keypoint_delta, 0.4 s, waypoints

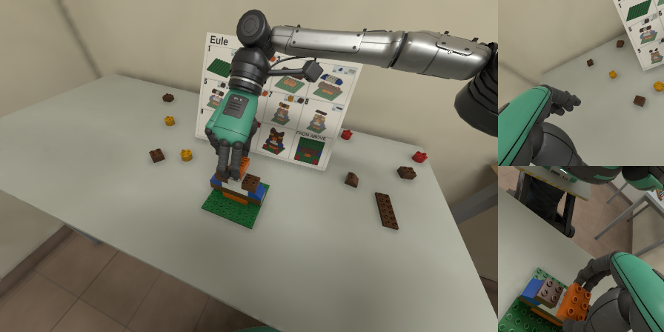R -9 269 257, -1 100 0, -38 0 -92, 41, tips 15 17 125, 24 73 125, 6 73 125, -10 42 56, -22 42 51. L -352 52 226, 1 100 0, -2 0 -100, 96, tips 15 12 123, 21 -106 124, 4 -106 125, -13 -107 122, -28 -104 102. Base. Head -9 29. Camera 384, 4 73 68, 100 -5 0

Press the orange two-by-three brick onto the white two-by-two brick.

R501504499493500489506501516t503539487i498479494m499479492r500500500l500500500 L500500500 B500500500 E500500
